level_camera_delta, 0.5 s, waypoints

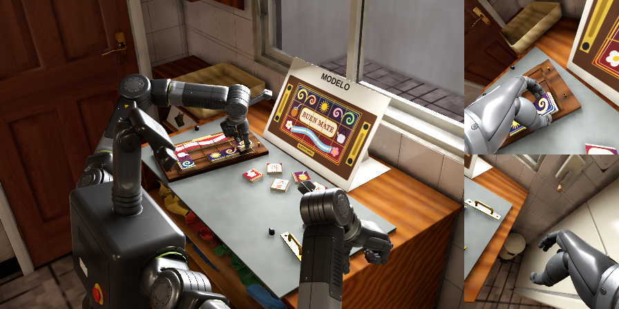R 220 776 751, 0 100 0, 93 0 38, 58, tips 15 10 125, 24 83 125, 7 83 126, -10 40 66, -22 39 60. L -20 869 1407, 17 98 -6, 37 -12 -92, 43, tips 15 -18 124, 23 -76 125, 7 -76 125, -10 -43 56, -22 -42 51. Base. Camera 1811, -4 54 84, 100 7 0

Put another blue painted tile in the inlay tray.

R500500500500501500501t500500500i500500500m500501500r500500500l500500500 L499512501500501501486t501488498i499506499m500507498r500501500l501501501 B500500500
